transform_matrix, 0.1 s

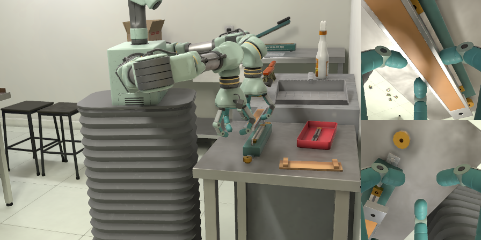R 367 -348 82, 3 0 -100, -98 22 -3, 43, tips 0 -29 132, 25 15 132, -25 15 132. L 438 -149 76, 0 0 -100, 97 -23 0, 40, tips 0 33 134, 22 -13 132, -22 -13 132. Base. Camera 377 -1649 483, -12 96 -26, 99 11 -5
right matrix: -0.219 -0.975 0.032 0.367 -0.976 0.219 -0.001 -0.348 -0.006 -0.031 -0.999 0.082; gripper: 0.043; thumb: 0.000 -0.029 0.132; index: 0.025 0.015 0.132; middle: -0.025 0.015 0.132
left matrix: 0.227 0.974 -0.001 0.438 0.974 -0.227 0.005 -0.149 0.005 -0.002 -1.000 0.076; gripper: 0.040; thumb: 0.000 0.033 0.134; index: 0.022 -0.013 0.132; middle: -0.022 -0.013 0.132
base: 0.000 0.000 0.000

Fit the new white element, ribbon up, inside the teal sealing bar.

right matrix: -0.220 -0.976 0.004 0.348 -0.976 0.220 0.001 -0.382 -0.001 -0.004 -1.000 0.084; gripper: 0.042; index: 0.025 0.014 0.132; middle: -0.026 0.014 0.132
left matrix: 0.227 0.974 0.012 0.443 0.974 -0.227 -0.005 -0.182 -0.002 0.013 -1.000 0.065; gripper: 0.024; thumb: 0.000 0.022 0.128; index: 0.018 -0.005 0.128; middle: -0.018 -0.005 0.128
